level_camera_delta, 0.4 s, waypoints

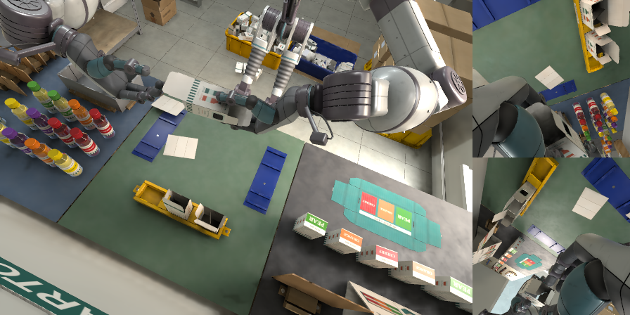R -147 373 370, 93 -27 -24, 27 96 0, 33, tips 21 32 153, 30 85 155, 6 85 155. L 20 396 337, -97 -4 24, 0 -99 -16, 38, tips 21 -29 153, 30 -86 154, 6 -88 155. Base. Camera 711, 11 88 46, 99 -12 0

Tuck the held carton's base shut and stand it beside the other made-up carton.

R529502493504501497504t500497500i500502500m500502500 L500500500500500500485t500492499i500505499m500503499
